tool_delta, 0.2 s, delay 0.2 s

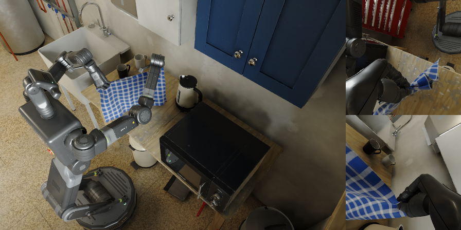R -91 1076 1181, 25 94 21, -40 -10 91, 0, tips 14 39 125, 22 49 125, 4 50 126, -13 47 121, -27 49 109. L -408 1076 1040, 18 87 46, -37 -37 85, 0, tips 15 -36 125, 21 -49 125, 6 -49 126, -13 -47 121, -28 -49 109. Camera 2261, 0 80 61, 100 0 0

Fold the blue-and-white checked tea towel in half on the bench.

R487485488498503522500t503521492i497488495m501494497r500500500l499500500 L485550512485488525500t504459479i497522489m499513493r500499500l500500500
